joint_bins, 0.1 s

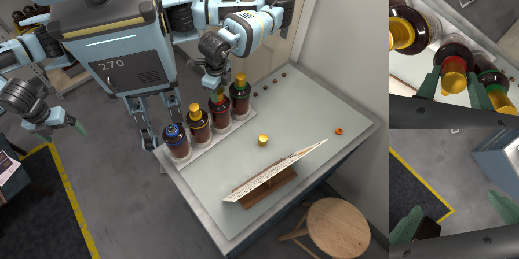R joints 124 47 -99 118 -72 90 -110, 379 -197 286, 0 0 -100, 0 100 0, 110. L joints 95 79 -73 138 99 -99 110, 284 327 233, 0 0 -100, -77 64 0, 44. Torso joints 506. Base. Camera 832 263 910, -53 -5 -85, 13 98 -14

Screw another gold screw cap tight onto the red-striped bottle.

128 128 128 128 128 128 128 255 128 128 128 128 128 128 128 17 128 128 128 128
